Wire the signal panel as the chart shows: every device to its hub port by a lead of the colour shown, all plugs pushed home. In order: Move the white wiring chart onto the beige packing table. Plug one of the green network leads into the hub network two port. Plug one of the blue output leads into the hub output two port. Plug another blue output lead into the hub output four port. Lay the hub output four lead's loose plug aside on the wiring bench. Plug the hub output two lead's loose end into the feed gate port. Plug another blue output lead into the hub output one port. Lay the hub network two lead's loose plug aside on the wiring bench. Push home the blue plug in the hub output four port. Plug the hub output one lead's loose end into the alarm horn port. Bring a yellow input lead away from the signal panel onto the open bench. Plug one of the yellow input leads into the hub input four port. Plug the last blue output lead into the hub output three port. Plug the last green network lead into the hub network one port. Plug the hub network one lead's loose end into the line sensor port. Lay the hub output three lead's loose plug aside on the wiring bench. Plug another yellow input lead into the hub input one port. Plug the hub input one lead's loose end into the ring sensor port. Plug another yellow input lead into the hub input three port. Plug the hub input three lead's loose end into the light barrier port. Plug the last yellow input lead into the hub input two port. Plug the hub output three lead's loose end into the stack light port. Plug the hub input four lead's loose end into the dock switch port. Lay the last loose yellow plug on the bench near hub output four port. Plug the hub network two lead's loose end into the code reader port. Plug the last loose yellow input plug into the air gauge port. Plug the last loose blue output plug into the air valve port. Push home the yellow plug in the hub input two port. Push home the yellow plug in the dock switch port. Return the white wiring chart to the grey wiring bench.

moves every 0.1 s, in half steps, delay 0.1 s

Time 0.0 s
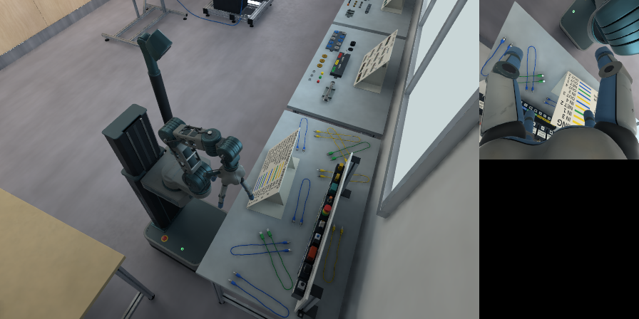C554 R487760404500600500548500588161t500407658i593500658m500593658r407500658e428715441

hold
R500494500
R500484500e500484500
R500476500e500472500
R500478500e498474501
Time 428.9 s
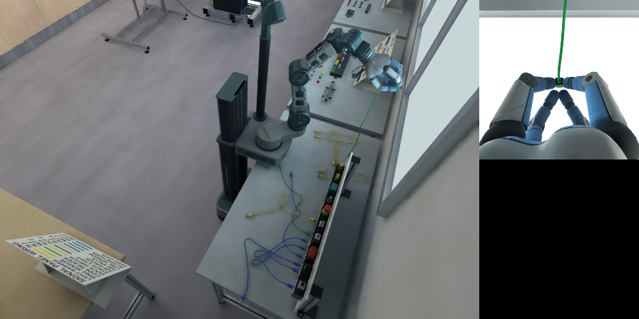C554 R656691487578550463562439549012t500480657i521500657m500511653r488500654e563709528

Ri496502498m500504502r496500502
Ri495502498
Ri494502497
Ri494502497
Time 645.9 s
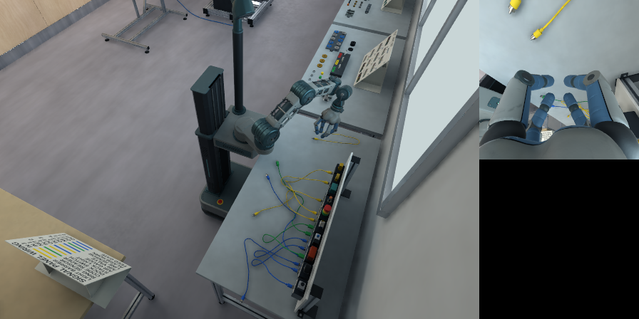C554 R613810525471593476494473404033t500474657i526500658m500526657r474500657e571734523

R522518524495536506500
R520518523494536508500
R520520523496534509500
R521520521497534510500
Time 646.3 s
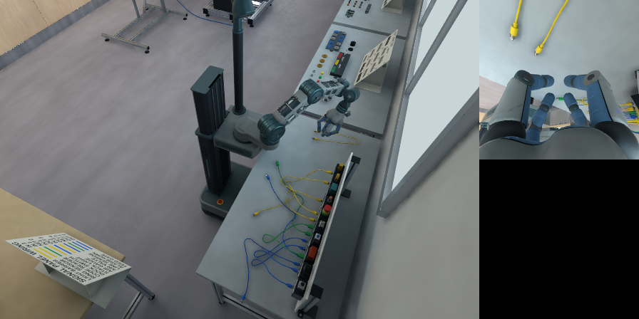C554 R617814531460590482470469410033t500474657i526500658m500526657r474500657e583738529

R519520520497534510500
R517520520497536512500
R515520520498536513500
R511522519500534513500
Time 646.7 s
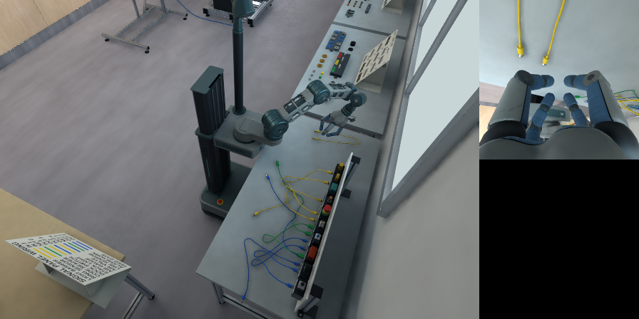C554 R621818536449585492450463421033t500474657i526500658m500526657r474500657e593742534

R506524519501534512500
R495528520501534512500
R483532521501534512500e512552488
R467534517502530510500e495552478
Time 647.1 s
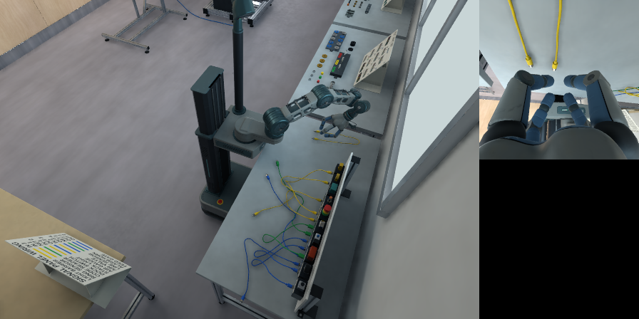C554 R620824540441580506436458436033t500474657i526500658m500526657r474500657e599750534

R458532513502524510500e484544474
R470520507502514505500e485528481
hold
hold
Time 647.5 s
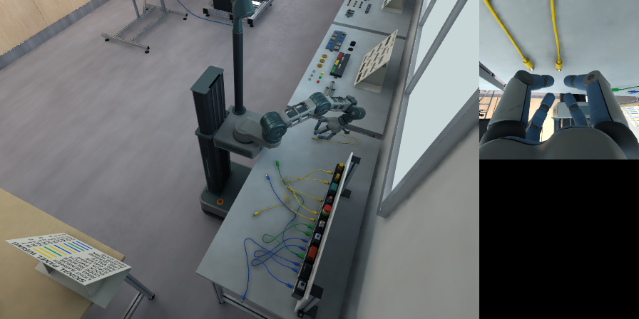C554 R614829543438577516429455446033t500474657i526500658m500526657r474500657e598759530

hold
R496514498505500513500
R496528498508500524500
R498536499508500529500e542538514
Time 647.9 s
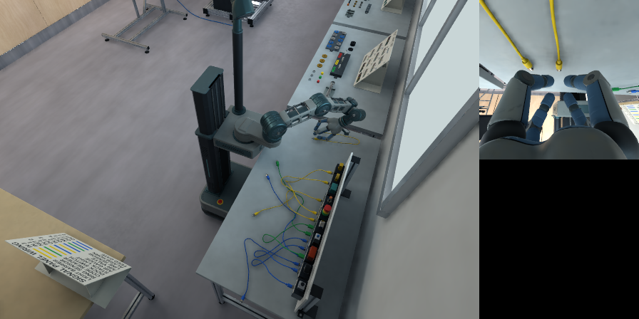C554 R613831543433573517432451445033t500474657i526500658m500526657r474500657e599760530

R498532499506500525500e540532519
R497528501504500515500e527528518
R498526499
R498518499
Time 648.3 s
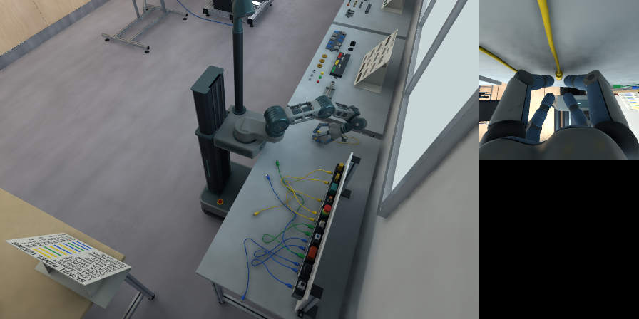C554 R613837543423561520441444442033t500474657i526500658m500526657r474500657e606767533

R500510500t500505500i495500500m500495500r505500500
R502506501
R503506499t500505500i495500500m500495500r505500500
R503506499t500505500i495500500m500495500r505500500
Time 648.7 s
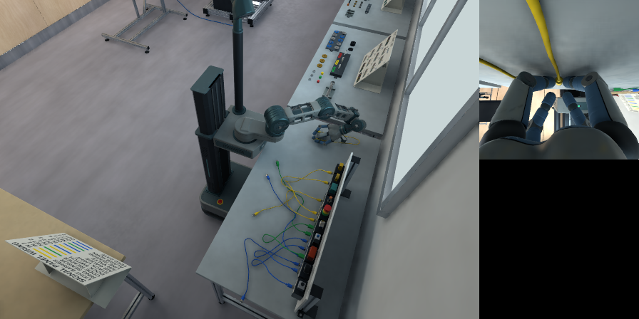C554 R613840543423561520440444442025t500478657i522500658m500522658r478500657e607770534

R503506499t500501499i498500499m500498499r502500499
Rt500503498i494500497m500494497r506500497
Rt500503498i494500497
hold
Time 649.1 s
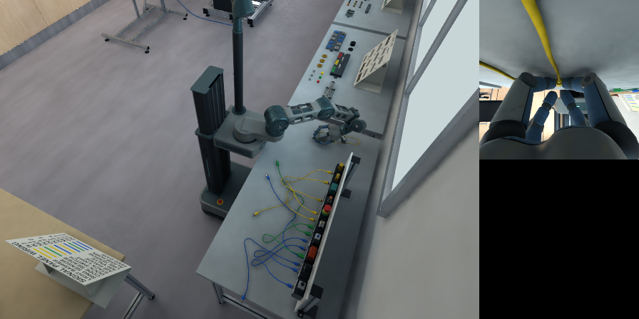C554 R613840543424561520440444442018t500480656i519500657m500517656r483500656e607770533

hold
Rt500503499i494500497m500498499r502500499
hold
hold
hold
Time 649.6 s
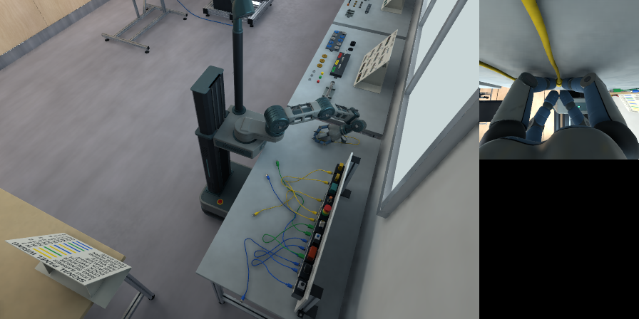C554 R613840543424561520440444442014t500481656i519500657m500514654r486500654e607771533

Re507496512
Re511492519
Re510490520
hold
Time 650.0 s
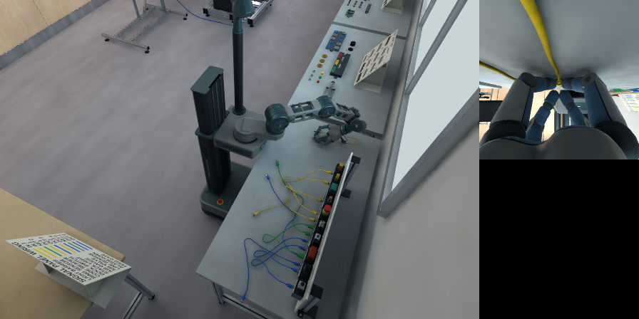C554 R613840543424561520440444442014t500481657i519500656m500513654r487500654e608769535

Re505492518
hold
R500498500
R501494498
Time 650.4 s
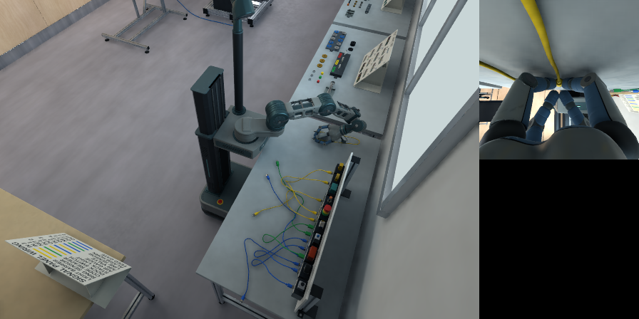C554 R613840543424561520440444443014t500481657i519500656m500513654r487500654e609768538

R500492500i495500498m500501501r499500501
R497490501t500502499i497500499m500503501r497500501
R488484501500498500500
R479476498499494497500i496500499e495466520
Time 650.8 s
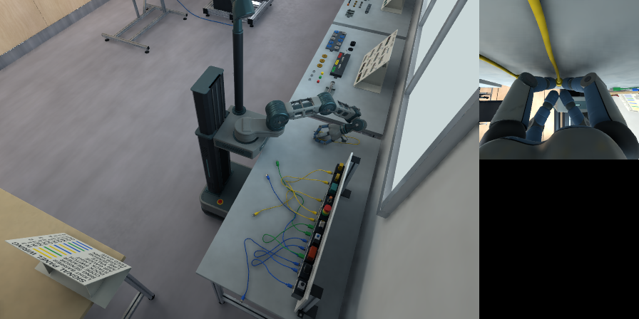C554 R613838543424561520440444442016t500480657i520500657m500515655r485500655e609766538

R467464495498486495500e488446534
R459458489498478495500e481436540
R459460480498470495500e475438537
R464464474500464496500t500503499i495500498m500498500r502500500e466442537
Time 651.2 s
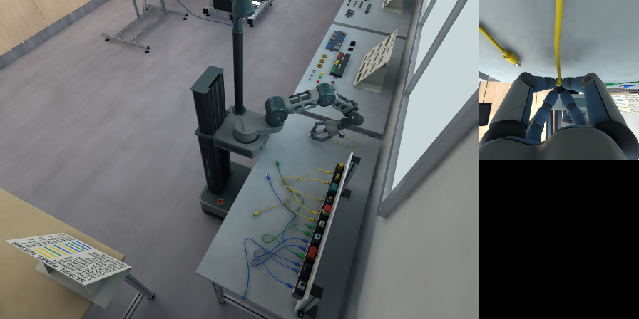C554 R606831541425565511445446436018t500480657i520500657m500516655r484500655e606756544

R468470471500460496500i494500497e463442535
R468474471500460496500t500504498i493500497m500497499r503500499e462446533
R467478466500460496500e459450529
R466478461500460496500t500505498m500498499r502500499
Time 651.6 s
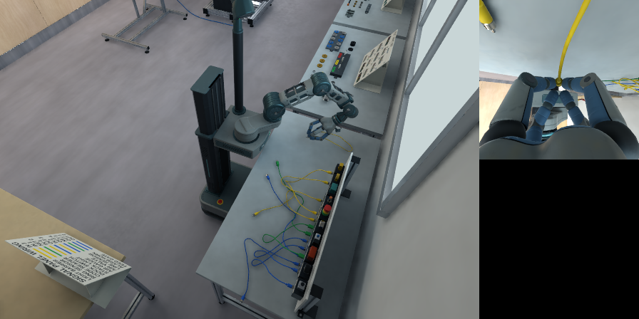C554 R599825534427568491462449423015t500480657i519500657m500514655r486500655e599744551

R459474456500460496500
R450472451499460497500
R442474445499464497500
R439478443501466498500
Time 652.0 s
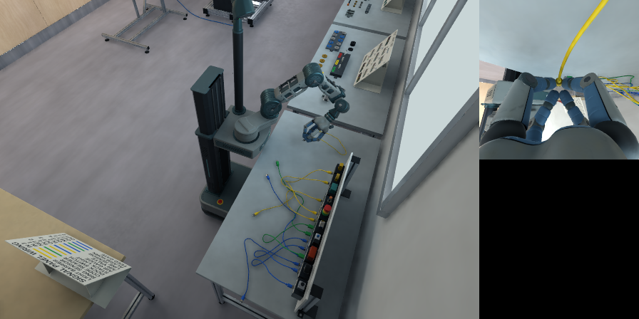C554 R590820524435570471484450415014t500480657i519500657m500513654r487500654e588732555

R437480442501468498500
R437480442501470498500
R437480442501470498500
R437482442501470498500
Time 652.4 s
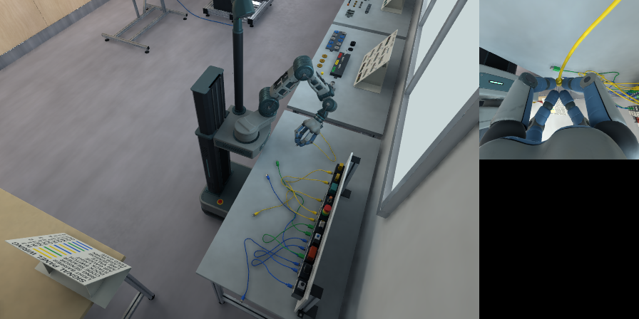C554 R577815511444571458503451413014t500481657i519500657m500513654r487500654e574721555

R437484442501470498500
R438484441500470500500
R439484437497468501500e431480504
R443482434497468501500e430486511
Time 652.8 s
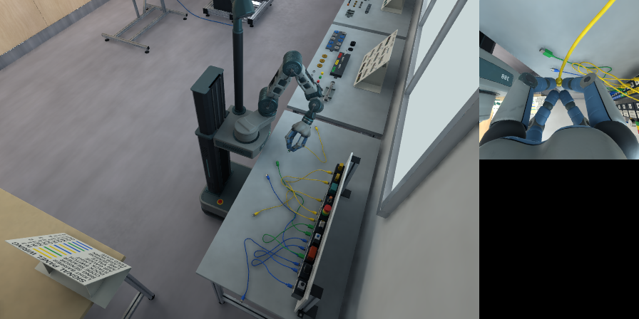C554 R564812498455572448522452415014t500481657i519500657m500513654r487500654e559713552

R445480435497468501500e429486508
R449482431497466501500e433486505
R454484426497464501500e437490507
R458482426497464501500e443492508
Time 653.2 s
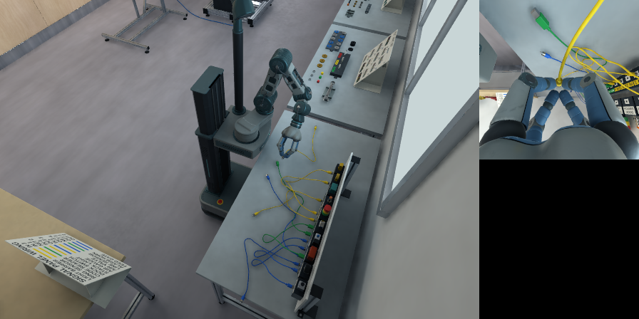C554 R553808483468571437542451423014t500481657i519500657m500513654r487500654e544710554

R464482423496464500500e449494509
R472484420496462500500e459496507
R478482422493460501500e467498499
R484484423491462500500e470502492
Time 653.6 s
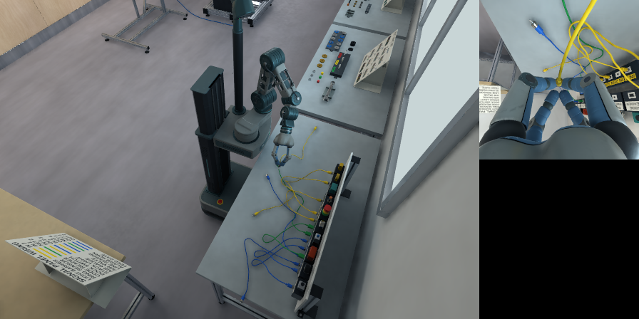C554 R546805466486570430561450438014t500481657i519500657m500513654r487500654e534709555

R490488424492462498500
R494490426490462497500
R498492430489464499500e497504461
R500496436492466498500e520500445
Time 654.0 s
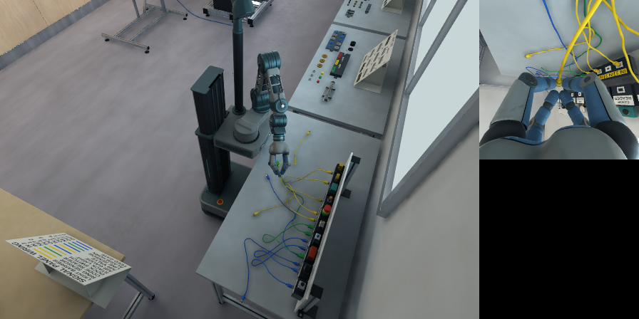C554 R545803451506565425575447461013t500481657i519500657m500513654r487500654e529710551

R505500436493466496500e535498419
R507498432491464496500e526502397
R508500428491462496500e498512386
R509504427491462496500e471524386
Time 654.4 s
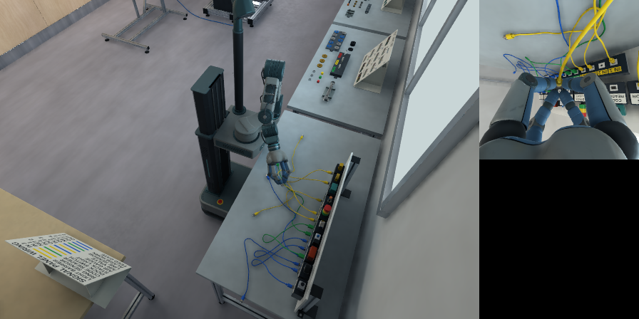C554 R547803437525561425582445483013t500481657i519500657m500513654r487500654e535710535

R514512431494460495500e459534389
R517518433495460496500e460538387
R521522435495460496500e462538386
R524524434495460496500e463540384
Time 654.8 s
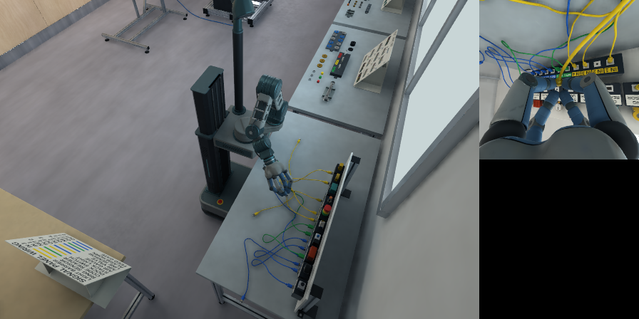C554 R551806423547558434582443508013t500481657i519500657m500513654r487500654e529716512

R528524434496460494500e464544387
R533526432495462493500
R536526435491466487500
R536522444487470480500
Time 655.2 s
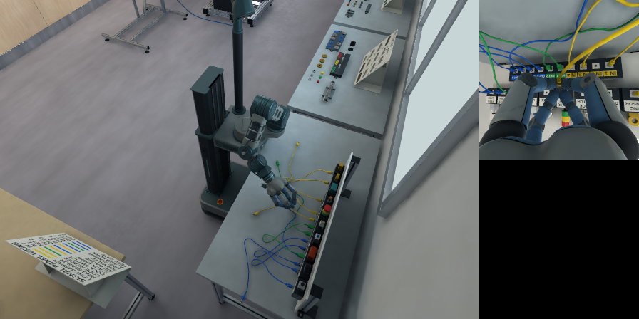C554 R558811409566554448574441532013t500481657i519500657m500513654r487500654e522725488

R534520452485474477500
R534520459483478472500
R536526462485484475500
R540532464491490482500
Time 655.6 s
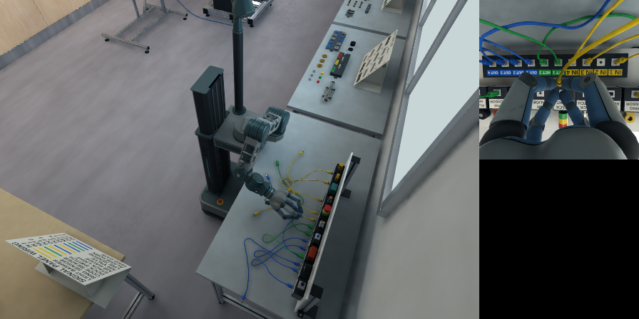C554 R566816399583536457555434551013t500481657i519500657m500513654r487500654e514742469

R539534475494494490500
R530532484
R517520493
R507508499t500503499i494500497m500501500r499500500
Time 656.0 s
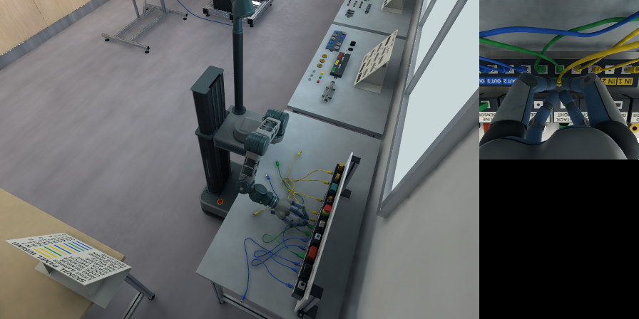C554 R573822394586530459549433555013t500481657i519500657m500513654r487500654e514754459

R502502501t500502499i496500498m500503501r497500501
hold
Rt500502499
hold
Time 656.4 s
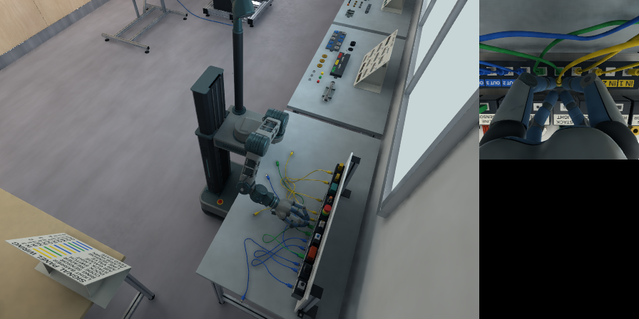C554 R573823394586529459549433555016t500480657i519500657m500515655r485500655e515755458

hold
hold
hold
hold
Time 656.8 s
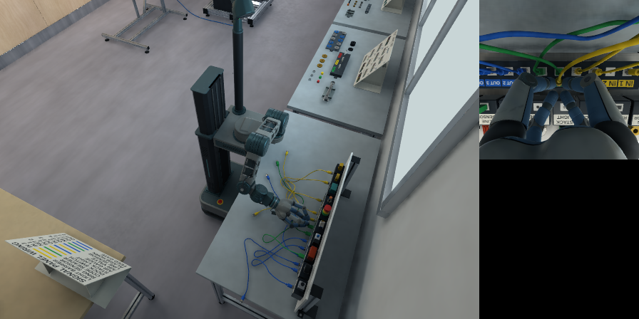C554 R573823394586530459549433555017t500480657i519500657m500516655r484500655e515755458

hold
hold
R503500499
R509504495500498500500
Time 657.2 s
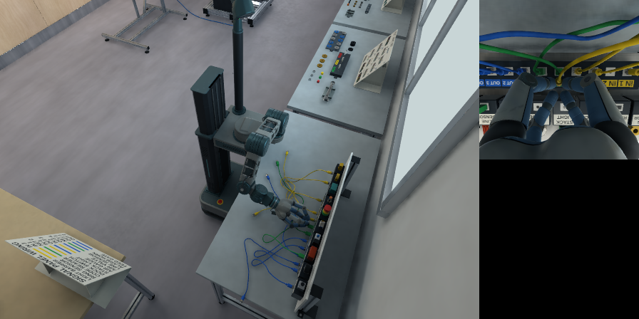C554 R573823394586530459549433555017t500480657i519500657m500516655r484500655e515755458

R517506493501496503500
R512506495501496503500t500501500i498500499m500502501r498500501
R505504498t500499500i501500500m500504502r496500502
R501504498t500498500i502500500m500506502r494500502
